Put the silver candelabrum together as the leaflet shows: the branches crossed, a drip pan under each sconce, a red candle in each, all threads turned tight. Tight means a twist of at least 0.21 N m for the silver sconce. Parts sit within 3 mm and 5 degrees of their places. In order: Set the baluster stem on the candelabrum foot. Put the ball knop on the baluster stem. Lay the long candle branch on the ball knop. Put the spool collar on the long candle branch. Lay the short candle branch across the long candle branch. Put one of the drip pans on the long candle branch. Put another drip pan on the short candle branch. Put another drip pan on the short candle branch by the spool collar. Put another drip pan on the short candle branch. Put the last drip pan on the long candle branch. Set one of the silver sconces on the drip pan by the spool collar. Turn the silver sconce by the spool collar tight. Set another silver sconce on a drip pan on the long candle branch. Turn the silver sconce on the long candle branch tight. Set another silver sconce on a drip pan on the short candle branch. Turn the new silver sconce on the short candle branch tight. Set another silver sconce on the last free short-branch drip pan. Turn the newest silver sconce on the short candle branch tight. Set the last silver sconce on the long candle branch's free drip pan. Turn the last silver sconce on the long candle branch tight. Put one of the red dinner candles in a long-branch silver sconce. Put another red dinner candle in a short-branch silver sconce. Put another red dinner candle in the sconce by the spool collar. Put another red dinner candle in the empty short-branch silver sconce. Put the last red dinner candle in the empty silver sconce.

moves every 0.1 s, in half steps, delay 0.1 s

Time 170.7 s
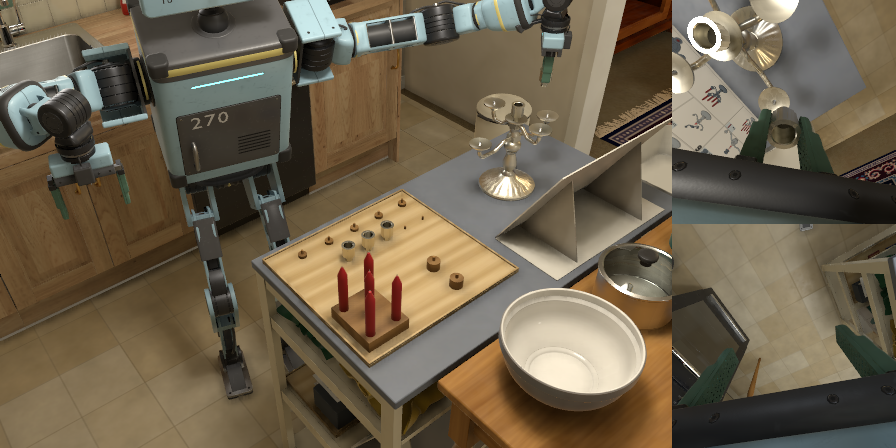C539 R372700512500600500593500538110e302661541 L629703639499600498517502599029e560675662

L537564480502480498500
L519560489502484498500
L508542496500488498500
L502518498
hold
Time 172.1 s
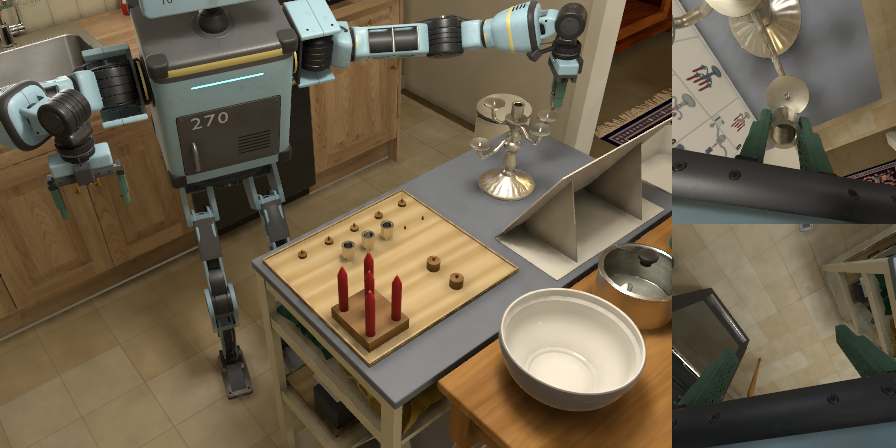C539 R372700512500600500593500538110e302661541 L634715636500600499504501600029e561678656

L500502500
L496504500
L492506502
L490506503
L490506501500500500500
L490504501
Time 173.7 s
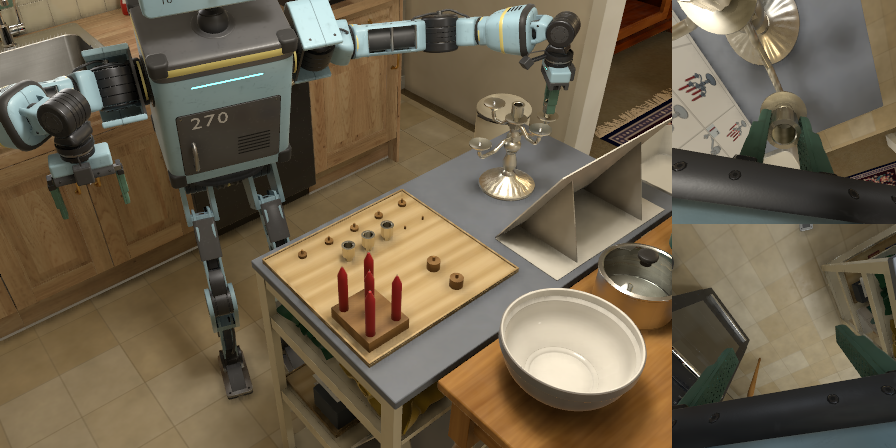C539 R372700512500600500593500538110e302661541 L630720636500600499504501600029e560678665

L500504500500590500500
L500504500500608500500
L500504498500608500500
L500504498500610500500
L500504498500610500500
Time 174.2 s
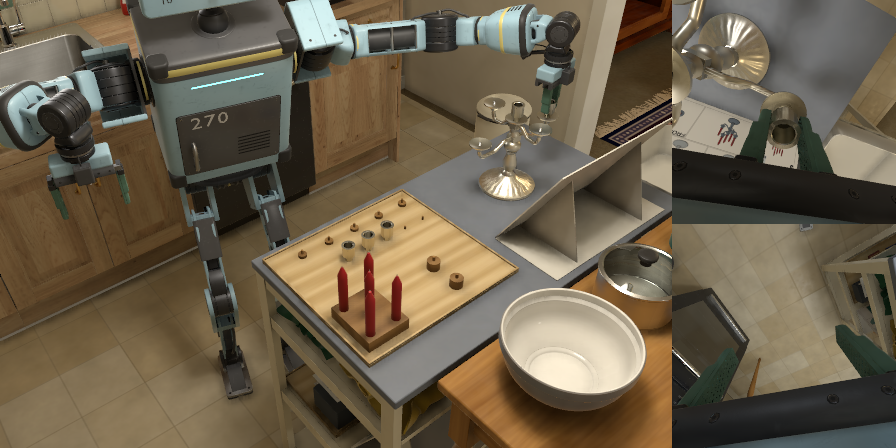C539 R372700512500600500593500538110e302661541 L630720636500600499582500558029e559678666

L500504498502608500500
L500504498502610500500
L500504498500610500500
L500504498500610500500
L500504498500610500500
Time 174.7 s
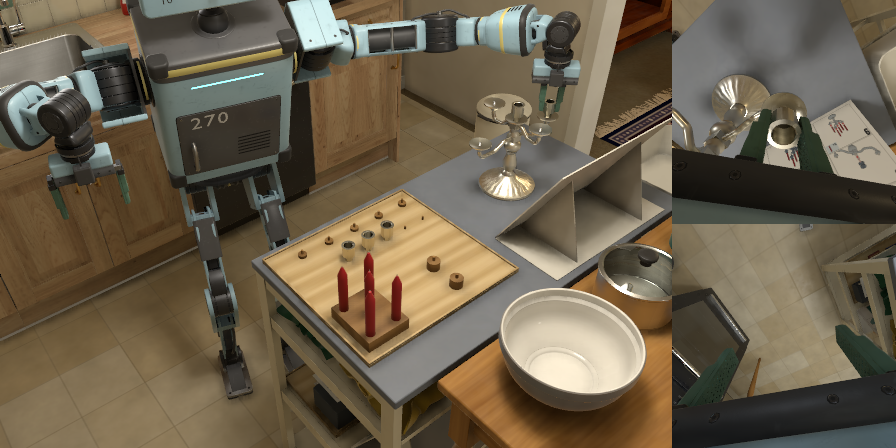C539 R372700512500600500593500538110e302661541 L630720636500600499593499463029e560678666

L500504498500610500500
L500504498500608500500
L500504498500608500500
L500504498500610500500
L500504498500606500500
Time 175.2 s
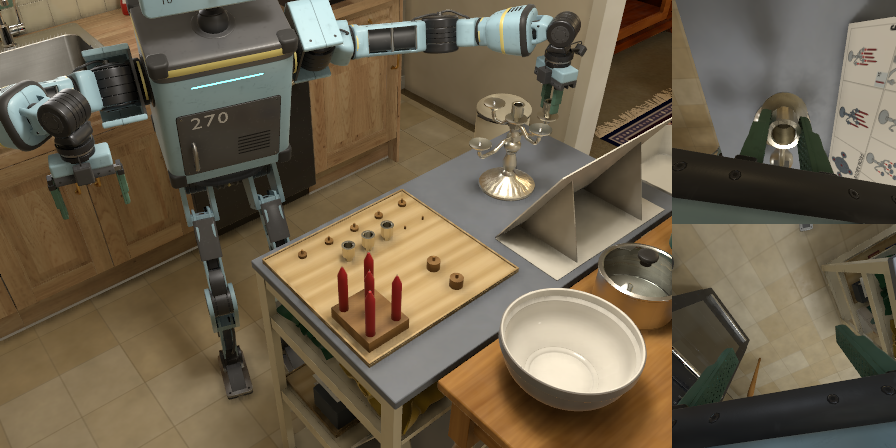C539 R372700512500600500593500538110e302661541 L630720636500600499519499402029e560678665

L500504498500580500500
L500504498500552500500
L500504500500526500500
hold
L500504500500502500500
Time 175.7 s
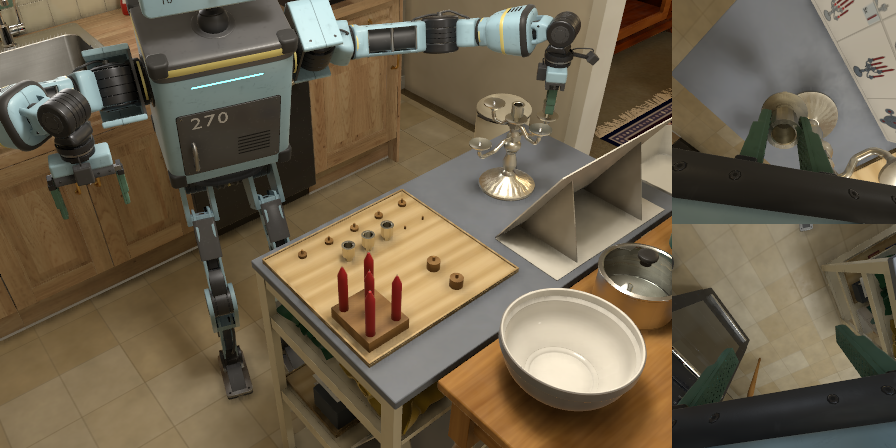C539 R372700512500600500593500538110e302661541 L630720636500600499476499403029e560678665

hold
L500500500500500500500
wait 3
L500500500500500500510
hold
hold
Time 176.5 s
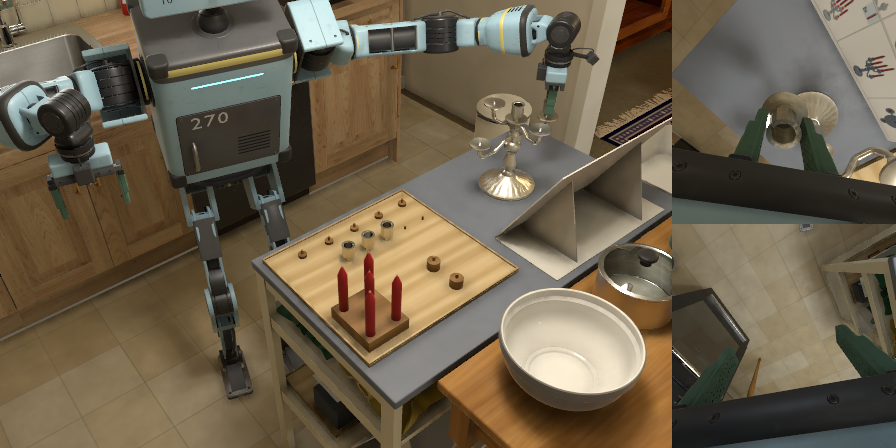C539 R372700512500600500593500538110e302661541 L630720636500600499476499403039e560678665

hold
L500500500500496500500
L500502500500462500500
L500504500500420500500
L500502500500396500500
L500500500500388500500
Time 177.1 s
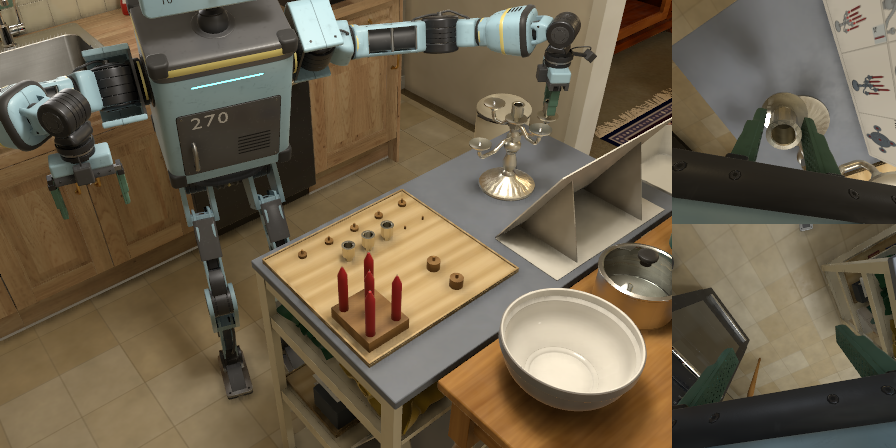C539 R372700512500600500593500538110e302661541 L630721636500600499515499401039e560679665

L500500498500388500500
L500500500500388500500
L500500500500388500500
L500500500500388500500
L498500500500388500500
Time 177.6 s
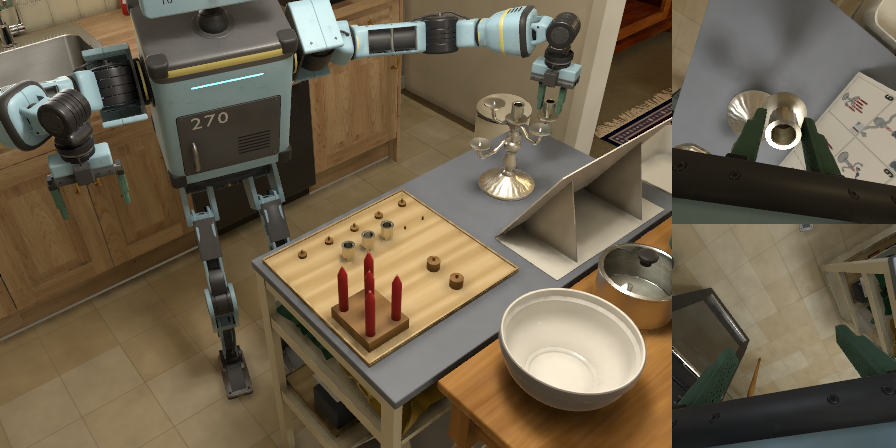C539 R372700512500600500593500538110e302661541 L630721636500600499593499463039e560679665

L498500500500388500500
L500500500500388500500
L500500500500388500500
L500500500500388500500
L500500500500388500500
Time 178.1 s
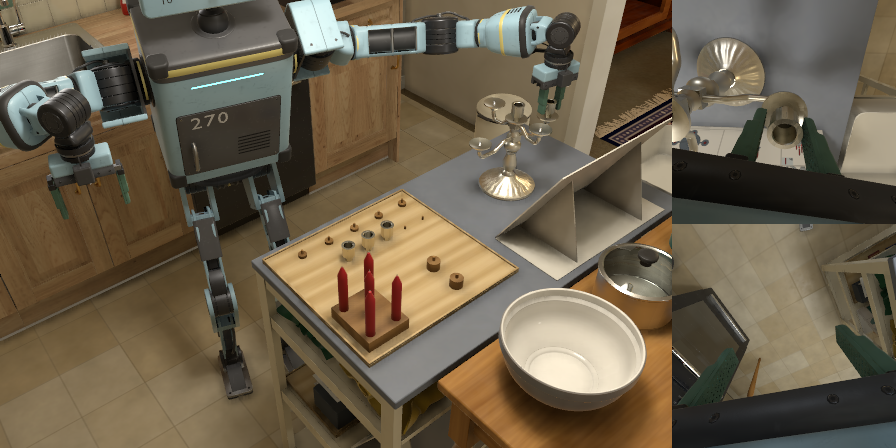C539 R372700512500600500593500538110e302661541 L630721636500600499579500562039e560679665

L500500500500388500500e500496500
L500500500500388500500
L500500502498388500500
L500500500498388500500
L500498500500388500500
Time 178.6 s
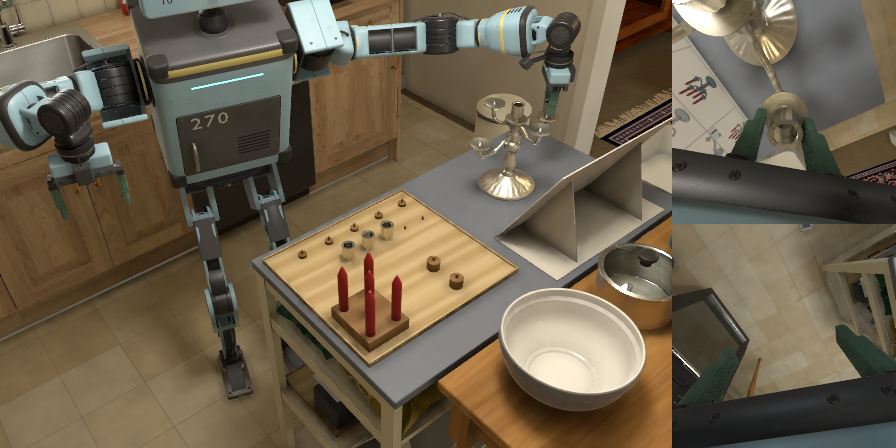C539 R372700512500600500593500538110e302662541 L630721636500600499487501599039e560679665

L500500500500388500500
L500502500500388500500
L500500500500388500500
L500500500500388500500
L500500500500388500500
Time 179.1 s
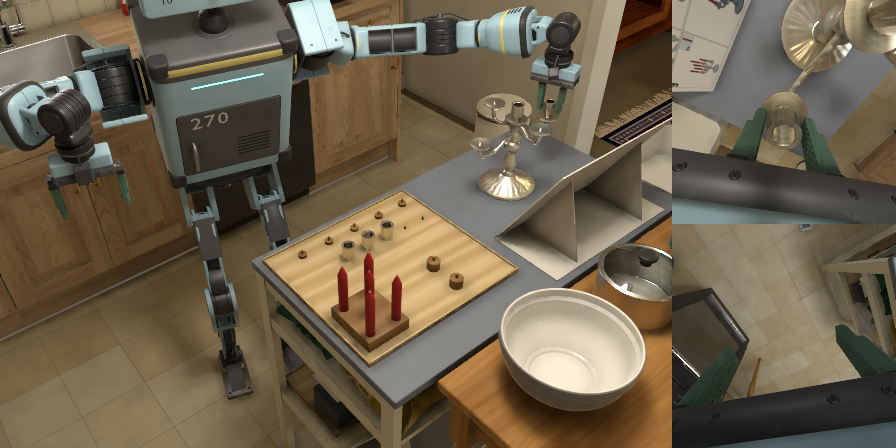C539 R372700512500600500593500538110e302662541 L630721636500600499408500538039e560680665

L500500498500388500500
L500500498500388500500
L500500500500394500500
L500500500500406500500e498494504
L500500500500438500500
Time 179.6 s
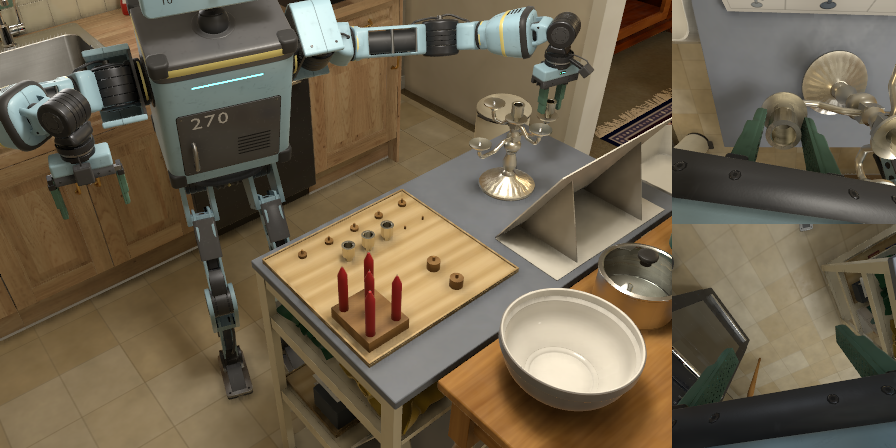C539 R372700512500600500593500538110e302662541 L630721636500600499418499442039e560680664

hold
L500500500500496500500
L500500500500500500461
hold
hold
